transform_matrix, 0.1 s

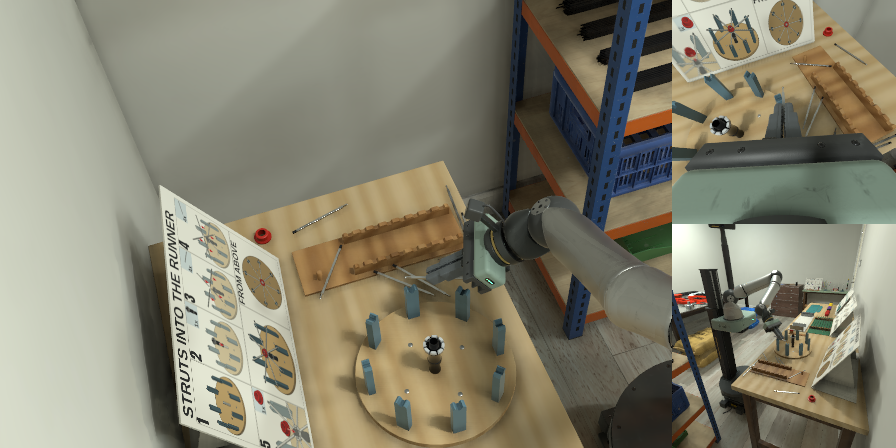R 533 -188 124, 73 -29 -62, -37 -93 0, 3. Base. Camera 782 581 1313, -8 -61 -79, -96 27 -11
matrix: 0.576 -0.369 0.730 0.533 -0.232 -0.930 -0.287 -0.188 0.784 -0.004 -0.620 0.124; gripper: 0.003
base: 0.000 0.000 0.000

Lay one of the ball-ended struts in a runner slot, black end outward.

matrix: 0.602 -0.214 0.769 0.527 -0.136 -0.977 -0.166 -0.143 0.787 -0.005 -0.617 0.131; gripper: 0.000
